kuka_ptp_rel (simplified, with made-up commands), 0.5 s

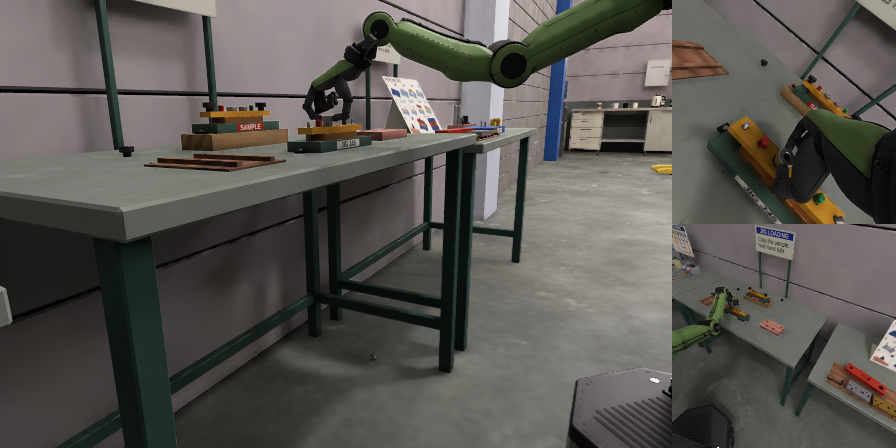R joints 56 19 54 -74 18, 723 -381 916, 3 -1 -100, 86 -50 3, 12, tips 17 29 106, 18 65 107, 6 45 62, -10 43 56. Torso joints 646. Base. Camera 968 636 944, -24 -94 -24, -97 25 -2

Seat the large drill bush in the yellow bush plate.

PTP_REL {A1 -0.40, A2 -0.04, A3 -0.49, A4 0.79, A5 0.17}
GRIP(0.0)
SET_thumb({thumb_x 0.9, thumb_y 0.9, thumb_z 1.0})
SET_index({index_x 0.5, index_y -1.3, index_z 1.2})
